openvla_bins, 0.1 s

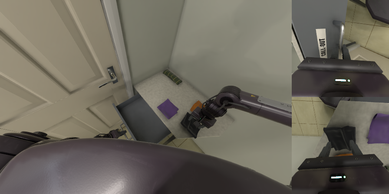R 309 161 609, 0 54 84, -68 -62 39, 61. L -172 284 774, 60 -1 80, -54 73 41, 12. Base. Head 9 57. Camera 1487, 0 -54 -84

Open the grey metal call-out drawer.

128 128 128 128 128 128 142 128 128 128 128 128 128 1 128 128 128 128 128
